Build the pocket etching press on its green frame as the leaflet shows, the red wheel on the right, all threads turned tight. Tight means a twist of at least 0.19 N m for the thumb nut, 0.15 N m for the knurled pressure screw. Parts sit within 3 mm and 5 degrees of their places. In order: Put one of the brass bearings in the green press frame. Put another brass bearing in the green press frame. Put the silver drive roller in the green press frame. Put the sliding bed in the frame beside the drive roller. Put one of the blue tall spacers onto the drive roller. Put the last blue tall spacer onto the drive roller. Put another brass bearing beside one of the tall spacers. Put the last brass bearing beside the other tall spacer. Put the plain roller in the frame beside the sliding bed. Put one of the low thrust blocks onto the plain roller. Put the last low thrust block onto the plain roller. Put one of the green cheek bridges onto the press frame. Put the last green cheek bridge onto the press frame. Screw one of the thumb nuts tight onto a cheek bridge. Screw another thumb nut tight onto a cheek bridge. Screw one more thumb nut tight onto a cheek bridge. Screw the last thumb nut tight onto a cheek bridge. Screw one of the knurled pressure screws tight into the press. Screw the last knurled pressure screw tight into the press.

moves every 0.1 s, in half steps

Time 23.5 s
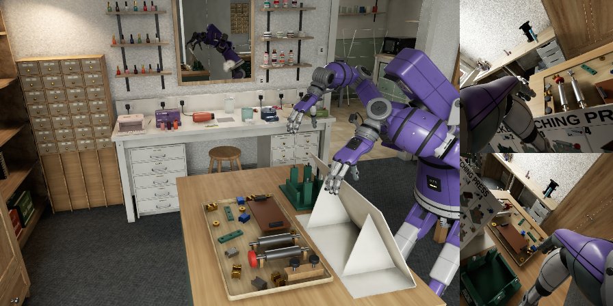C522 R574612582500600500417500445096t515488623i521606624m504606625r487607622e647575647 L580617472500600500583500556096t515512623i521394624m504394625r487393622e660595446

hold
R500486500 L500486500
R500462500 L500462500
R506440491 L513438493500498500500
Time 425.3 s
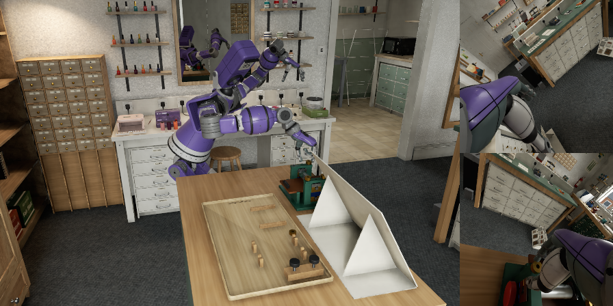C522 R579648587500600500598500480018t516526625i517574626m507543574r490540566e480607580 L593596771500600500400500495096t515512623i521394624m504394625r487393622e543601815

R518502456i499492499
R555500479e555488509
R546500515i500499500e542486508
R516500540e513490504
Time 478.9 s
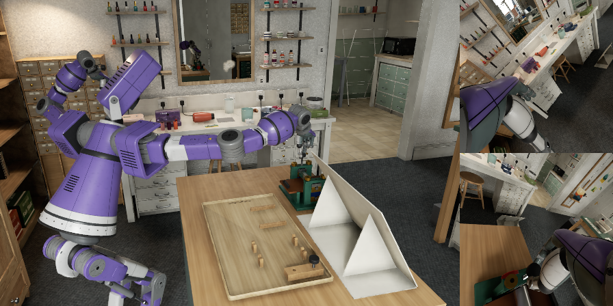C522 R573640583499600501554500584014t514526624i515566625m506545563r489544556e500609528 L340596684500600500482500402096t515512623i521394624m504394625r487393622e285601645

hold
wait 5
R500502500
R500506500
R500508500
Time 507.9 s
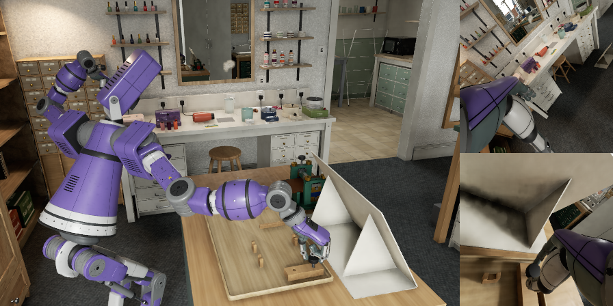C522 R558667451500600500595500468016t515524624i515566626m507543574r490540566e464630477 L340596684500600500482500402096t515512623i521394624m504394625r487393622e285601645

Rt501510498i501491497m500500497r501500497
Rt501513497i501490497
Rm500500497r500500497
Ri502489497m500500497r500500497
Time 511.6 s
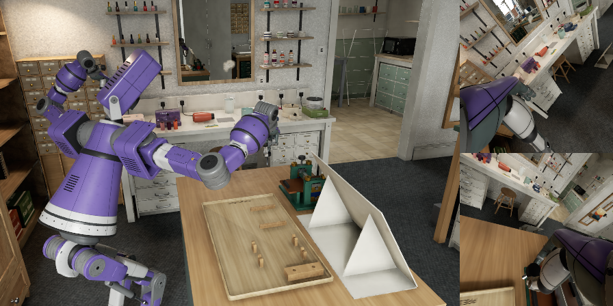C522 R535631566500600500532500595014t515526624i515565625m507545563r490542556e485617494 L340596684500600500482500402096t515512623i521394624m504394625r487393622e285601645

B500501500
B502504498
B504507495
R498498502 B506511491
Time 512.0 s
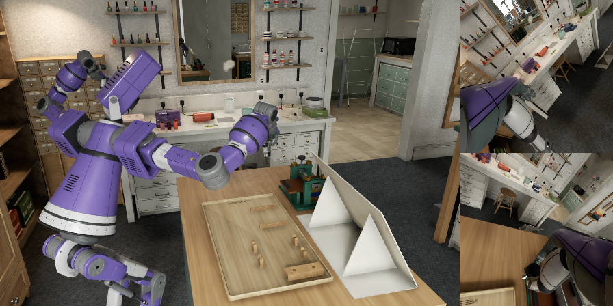C522 R534631566500600501532499595014t515526624i515565625m507545563r490542556e484617495 L340596686500600500482500402096t515512623i521394624m504394625r487393622e285601647

B508516489
B509519486
B511522484
B513526482
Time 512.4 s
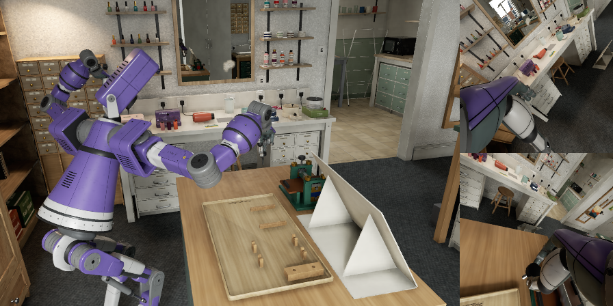C522 R530631566500600501536499593014t515526624i515565625m507545563r490542556e477617498 L341596694500600500478500403096t515512623i521394624m504394625r487393622e284601658

B515529480
B516531477
B517532476
B518534475
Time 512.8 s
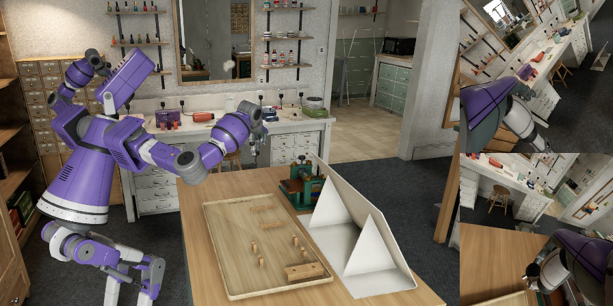C522 R523631569501600501542499591014t515526624i515565625m507545563r490542556e465617504 L343596709500600500471500404096t515512623i521394624m504394625r487393622e283601676

B518535474
B519537473
B520539472
B520538472
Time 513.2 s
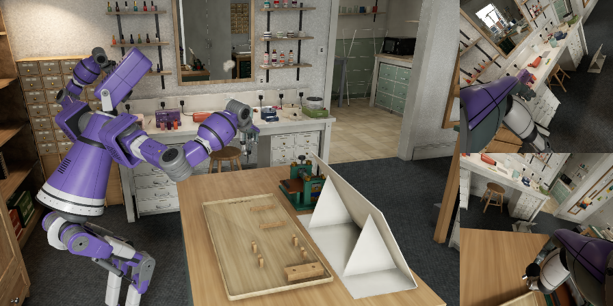C522 R515631572501600501549499587014t515526624i515565625m507545563r490542556e452617512 L346596726500600500464500407096t515512623i521394624m504394625r487393622e285601698

B520538472
B519537473
B518536474
B518535475
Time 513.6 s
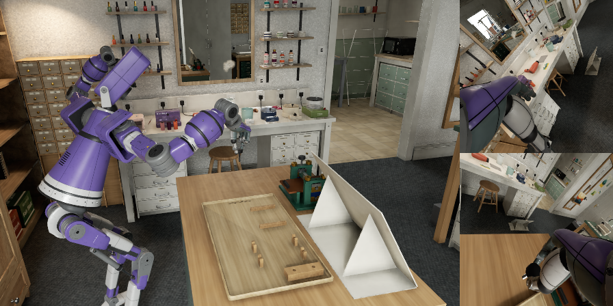C522 R506631576501600500556499583014t515526624i515565625m507545563r490542556e439617521 L351596743500600500456500410096t515512623i521394624m504394625r487393622e288601720

B518534476
B516531478
B514528479
B513525481
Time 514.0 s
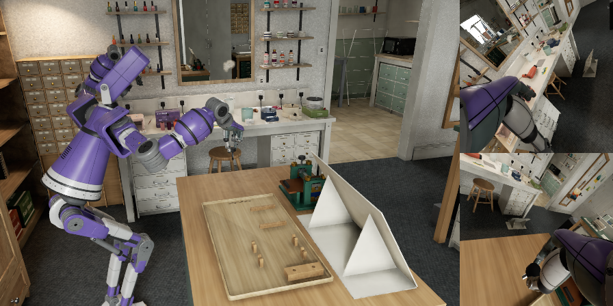C522 R500631580501600500562499578014t515526624i515565625m507545563r490542556e429617529 L357596758500600500450500413096t515512623i521394624m504394625r487393622e291601739

B512522484
B510519486
B508516488
B506513491
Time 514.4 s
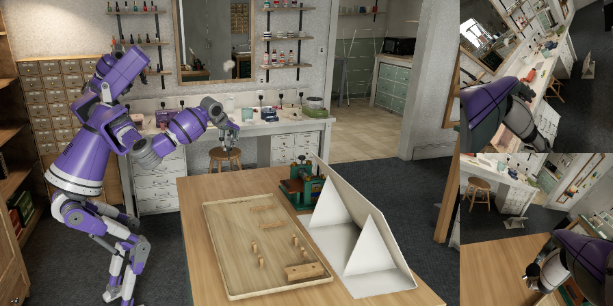C522 R496631582501600500565499576014t515526624i515565625m507545563r490542556e423617535 L361596766500600500446500416096t515512623i521394624m504394625r487393622e295601750

B504509494
hold
B503502498
B509505494
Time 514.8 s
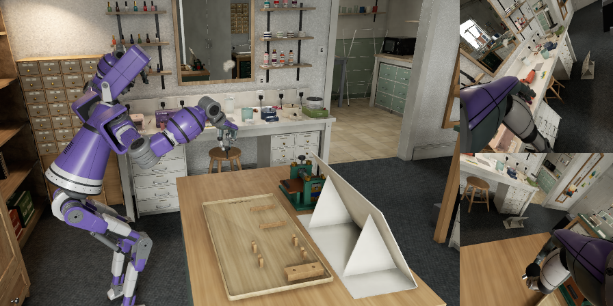C522 R495631583501600500566499575014t515526624i515565625m507545563r490542556e421617537 L362596768500600500445500416096t515512623i521394624m504394625r487393622e296601754

B519511486
R502500508 B529517479
B539522473
B546525469
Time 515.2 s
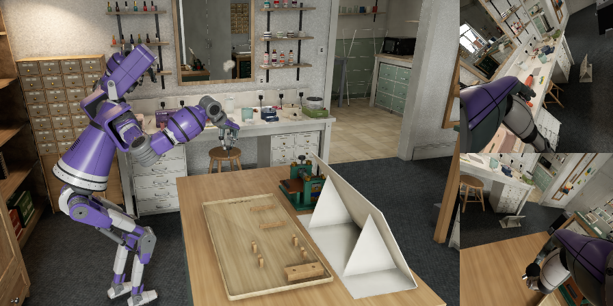C522 R497631586501600500571499571014t515526624i515565625m507545563r490542556e421617544 L375596779500600500440500420096t515512623i521394624m504394625r487393622e308601768

B551527465
B556530461
B558531459
B557531461
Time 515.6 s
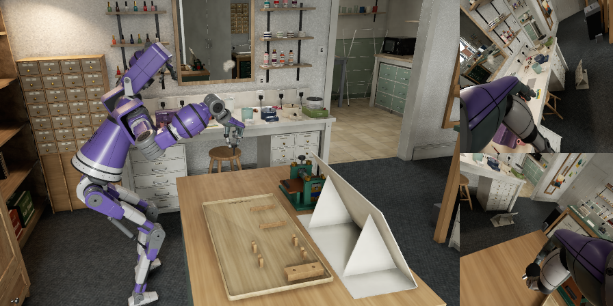C522 R503631592501600500578499563014t515526624i515565625m507545563r490542556e422617559 L404597798500600500432500427096t515512623i521394624m504394625r487393622e336601794

B557531461
B553528463
B547525467
B541522471
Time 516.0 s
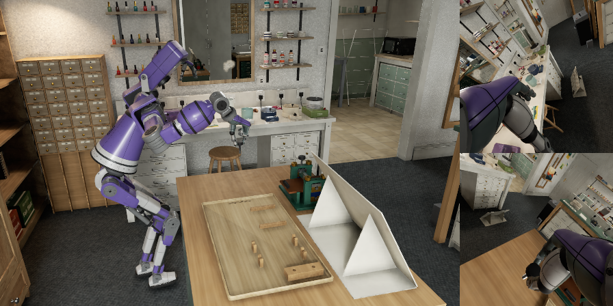C522 R509631598501600500585499553014t515526624i515565625m507545563r490542556e425617574 L434597813500600500424500435096t515512623i521394624m504394625r487393622e366601817

B532518477
B522513484
B513507491
R495500495500500500500 B506502496
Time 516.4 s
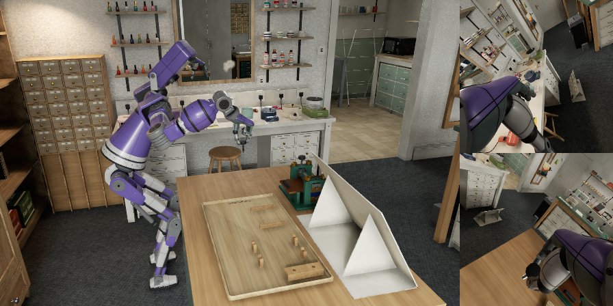C522 R512631600501600500587500549014t515526624i515565625m507545563r490542556e427617581 L448597819500600500421499439096t515512623i521394624m504394625r487393622e381601827

B508500495
R500500498 B517500490
B529501483
B540501476
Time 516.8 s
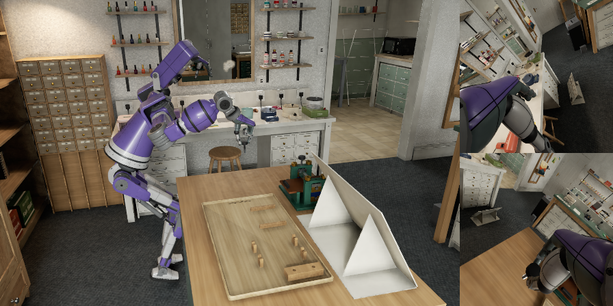C522 R514631598501600500588499547014t515526624i515565625m507545563r490542556e430617582 L454596818500600500419500441096t515512623i521394624m504394625r487393622e391601829

B548500471
B555500466
B560500464
B564500461
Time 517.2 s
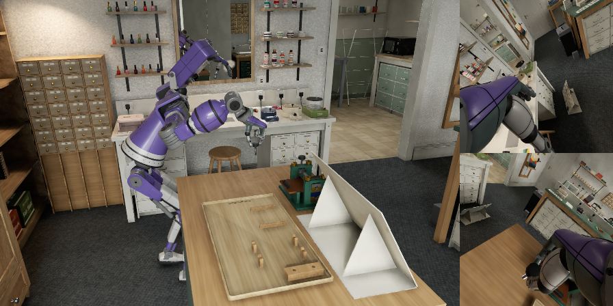C522 R527631592501600500593499537014t515526624i515565625m507545563r490542556e441617584 L492596817500600500413500450096t515512623i521394624m504394625r487393622e426601834

Rt500512497i501490497r500501500 B566499460
B566499460
B567499459
B564499461
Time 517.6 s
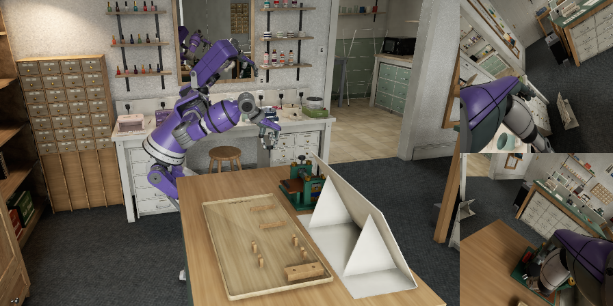C522 R541631582501600500597500526014t515526624i515565625m507545563r490543556e454617585 L534596810500600500408500461096t515512623i521394624m504394625r487393622e470601835

B558500464
B552500468
B545500472
B536500478
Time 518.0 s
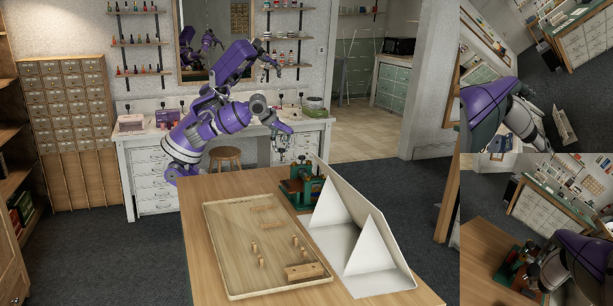C522 R552631573500600500599500516014t514526624i515565625m507545563r490543556e465617585 L567596801500600500405500470096t515512623i521394624m504394625r487393622e506601832

B526500484
B517500490
hold
hold
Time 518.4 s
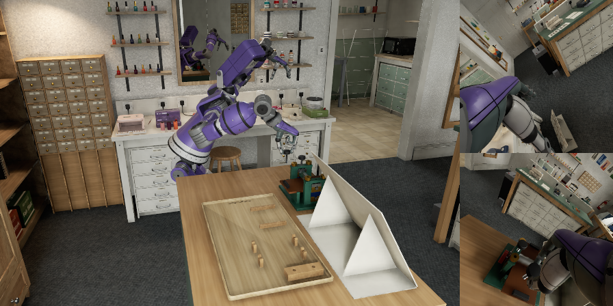C522 R555631570500600500599500513014t514526624i515565625m507545563r490543556e469617584 L578597797499600500404499473096t515512623i521394624m504394625r487393622e518601830

hold
hold
hold
hold
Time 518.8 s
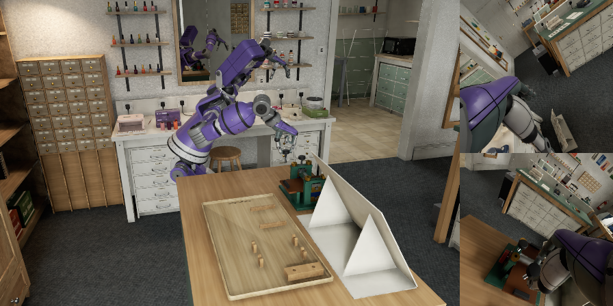C522 R555631570500600500599500513014t514526624i515565625m507545563r490543556e469617584 L577596797500600500404500473096t515512623i521394624m504394625r487393622e517601830

hold
R502500498
R518498486
R537496472
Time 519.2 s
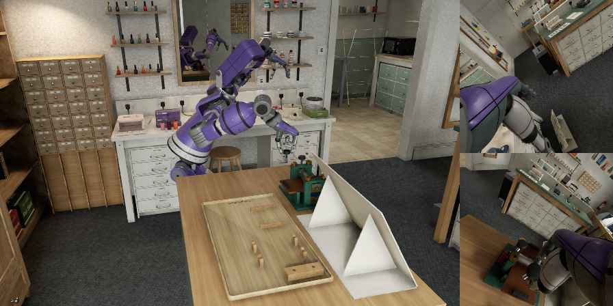C522 R556631569500600500599500513014t514526624i515565625m507545563r490543556e470616584 L577596797500600500404500473096t515512623i521394624m504394625r487393622e517601830

R556492454500502500500
R570492443
R581494437500502500500
R581500437
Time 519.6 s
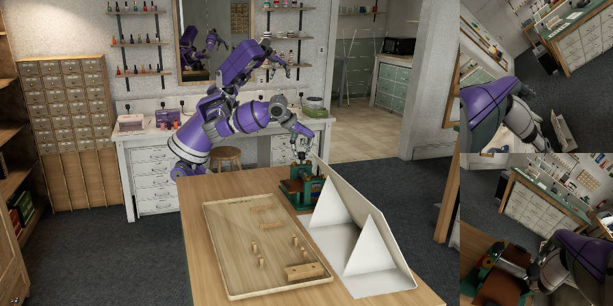C522 R570629558500600501599500512014t514526624i515565625m507545563r490543556e487610583 L577596797500600500404500473096t515512623i521394624m504394625r487393622e517601830

R569518445498502500500
R547536460
R526544476498502498500
R509540492
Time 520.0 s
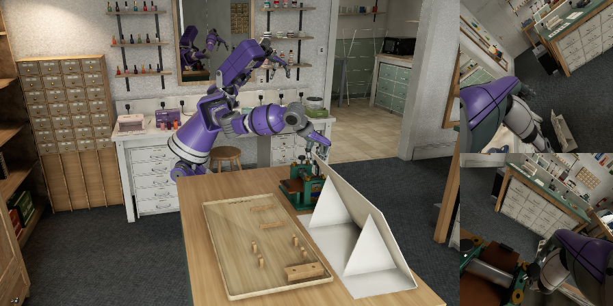C522 R581636549500600501599500511014t514526624i515565625m507545563r490543556e501607585 L577596797500600500404500473096t515512623i521394624m504394625r487393622e517601830

R500524498
hold
hold
hold
hold
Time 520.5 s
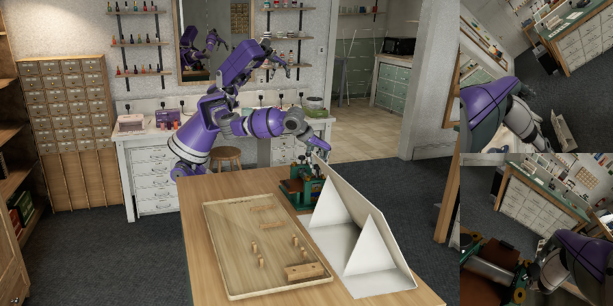C522 R581639549500600500599500511014t514526624i515565625m507545563r490543556e500608584 L577596797500600500404500473096t515512623i521394624m504394625r487393622e517601830

R498500498
R498502498
R498506500
R500510500
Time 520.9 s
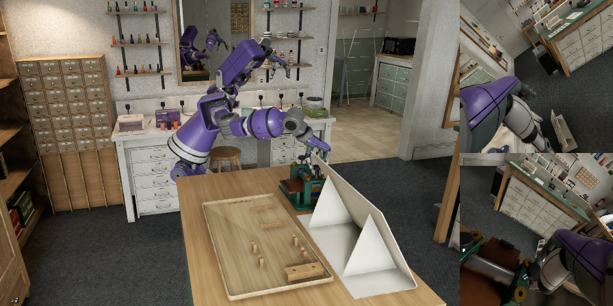C522 R581639548500600500599500511014t514526624i515565625m507545563r490543556e499609584 L577596797500600500404500473096t515512623i521394624m504394625r487393622e517601830

R500510500
R500510500
R500510500
R500508500
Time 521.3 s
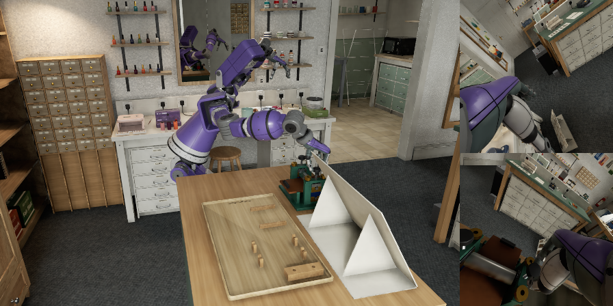C522 R581642548500600500599500511014t514527624i515566625m507545563r490543556e499609584 L577596797500600500404500473096t515512623i521394624m504394625r487393622e517601830

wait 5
R498500498
hold
hold
Rt502510498
hold
R500502500502508500500t503520494i504478493m500500501r500499501
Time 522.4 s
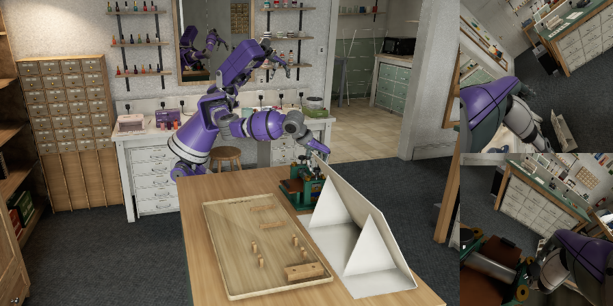C522 R581642548500600500599500510013t515527624i515566625m507545563r490543556e498609584 L577596797500600500404500473096t515512623i521394624m504394625r487393622e517601830

R500502500502518500500t504534486i506465485
R498502500500526500500t506541480i508459478
R500502500500528500500i507459478m500500499
R500500500500522500500r500501499
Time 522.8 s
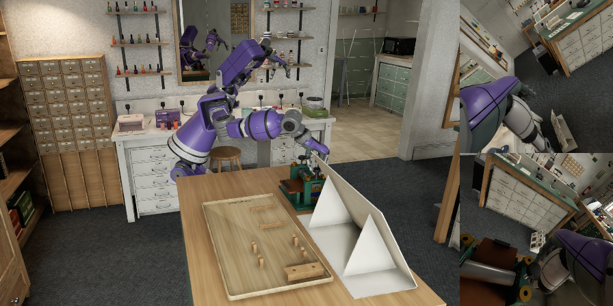C522 R581642548501600501600499492012t514529623i516565625m507545563r490542557e494610583 L577596797500600500404500473096t515512623i521394624m504394625r487393622e517601830

R500496500
R500494500
hold
R500494500500500500500
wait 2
R500500500
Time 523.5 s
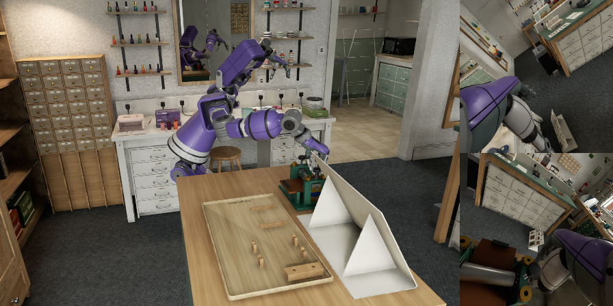C522 R581642548500600501599500490012t515529624i516565625m507545563r490543556e494610583 L577596797500600500404500473096t515512623i521394624m504394625r487393622e517601830

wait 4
R500500500
hold
hold
Rt505529488i505469487
Rt501509498i501490498
Rt500499500i500501500
Rt500499500i500501500
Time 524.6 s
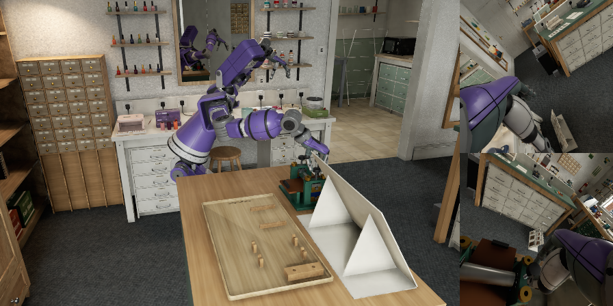C522 R581642548500600501599500490014t514527624i515567626m507545563r490543556e494610583 L577596797500600500404500473096t515512623i521394624m504394625r487393622e517601830

Rt500499500i500502500
Rt500499500i500502500
Rt500495500i500504500m500499502r500499502
Rm500499506r500499505
Rt501497500i500501499m500498507r500499505
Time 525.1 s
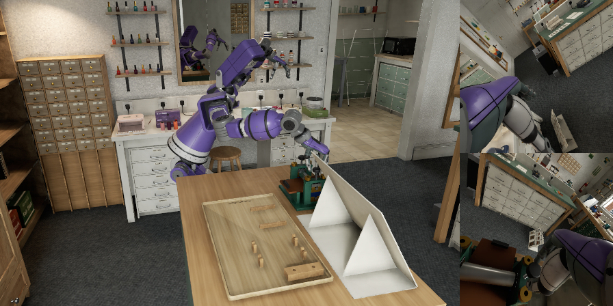C522 R581642548500600501599500490020t514522624i515571626m507544566r490542558e494610583 L577596797500600500404500473096t515512623i521394624m504394625r487393622e517601830

Rt501500500m499500506r500499505
Rm499500505r500499505
Rm500501504r500498504
hold
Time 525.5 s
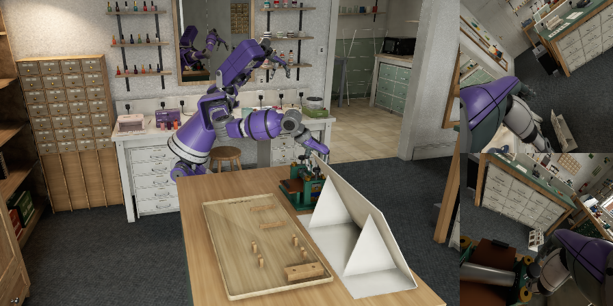C522 R581642548500600501599500490020t515522624i515571625m506543573r490541565e494610583 L577596797500600500404500473096t515512623i521394624m504394625r487393622e517601830

hold
R498496502486496501500r500500501
R499494504472490502500
R499496506468488502500
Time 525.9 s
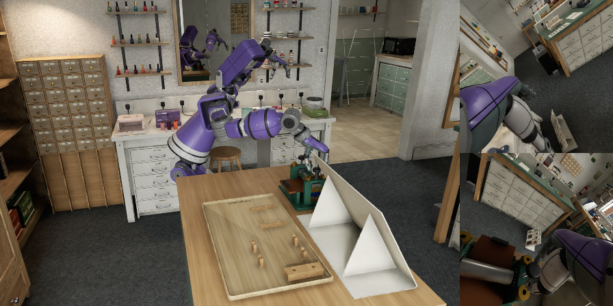C522 R580641548500600494600500492020t515522624i515571625m507544574r490540566e492611583 L577596797500600500404500473096t515512623i521394624m504394625r487393622e517601830

R499500506470488502500
R499502506469488500500
R501500506471488500500
R500500502484492501500
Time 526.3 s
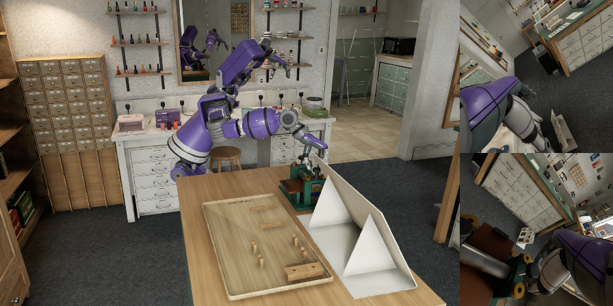C522 R580641549501595468600500502020t515522624i515571625m507544574r490540566e487612583 L577596797500600500404500473096t515512623i521394624m504394625r487393622e517601830

hold
R500502500500500500500
hold
hold
